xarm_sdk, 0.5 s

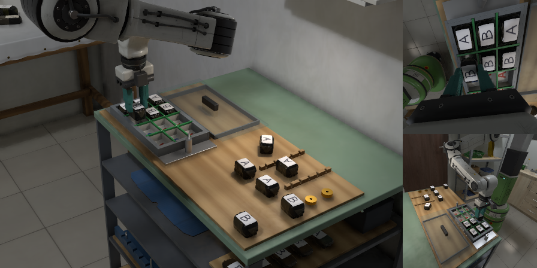R 608 371 86, 0 0 -100, 100 10 0, 36. Base. Camera 73 -993 871, 41 75 -52, 88 -47 1
arm.set_servo_cartesian([608.2, 370.8, 86.2, 179.7, -0.2, 95.5])
arm.set_gripper_position(329)
base.move(0.0, 0.0, 0.0)

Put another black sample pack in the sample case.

arm.set_servo_cartesian([607.5, 370.7, 55.8, 179.7, -0.2, 95.5])
arm.set_gripper_position(311)
